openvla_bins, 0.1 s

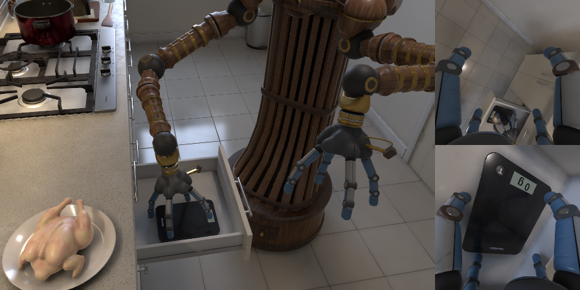R -137 251 1440, 13 90 42, -20 44 -88, 195, tips 0 -110 179, 110 0 178, 0 110 179, -110 0 179. L 286 122 1000, -16 95 26, 3 27 -96, 195, tips 0 110 179, 110 0 179, 0 -110 179, -110 0 179. Camera 1760, 3 -78 -63

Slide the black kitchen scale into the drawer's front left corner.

133 127 126 118 132 123 255 128 128 128 128 128 128 128 128 128 128 128 128 128 128 128 128 128 128 255 128 128 128 128 128 128 128 128 128 128 128 128
